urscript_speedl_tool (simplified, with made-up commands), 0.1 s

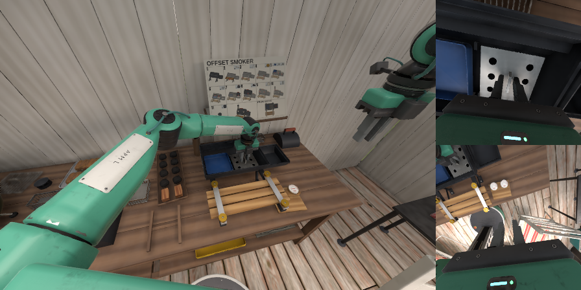R 386 236 304, 1 100 0, 100 -1 7, 18. L 140 567 535, 1 100 0, 97 -1 22, 22. Base. Head 6 41. Camera 680, 0 66 75, 100 0 0

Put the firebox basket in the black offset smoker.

right: speedl(in_tool([0.000, 0.000, 0.000, 0.00, 0.00, 0.00]), a=5)
right: rq_move(212)
left: speedl(in_tool([0.001, 0.000, -0.083, 0.00, 0.00, 0.00]), a=5)
left: rq_move(205)
set_base([0.000, 0.000, 0.00])
set_head([0.00, 0.00])
